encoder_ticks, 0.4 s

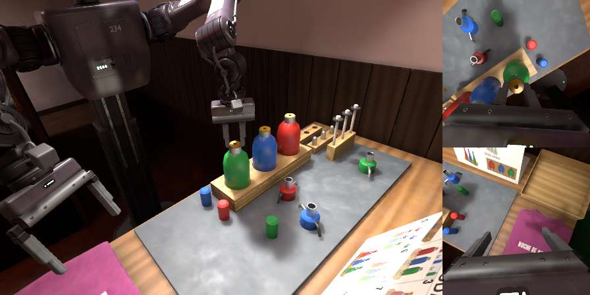R joints 115 50 -123 84 -50 13 -79, 646 -280 254, 39 22 -89, 48 -88 0, 110. L joints 112 22 -123 84 -68 23 -69, 553 137 211, 0 0 -100, -63 -77 0, 32. Torso joints 784. Base. Camera 1024 -270 585, -68 51 -53, 64 76 -8
3351,2611,645,3008,1482,2201,1146,110,3322,2301,651,2998,1275,2304,1258,32,784,0,0,2048

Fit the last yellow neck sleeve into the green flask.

3351,2612,645,3009,1482,2201,1146,110,3321,2302,651,2999,1275,2304,1259,56,784,0,0,2048
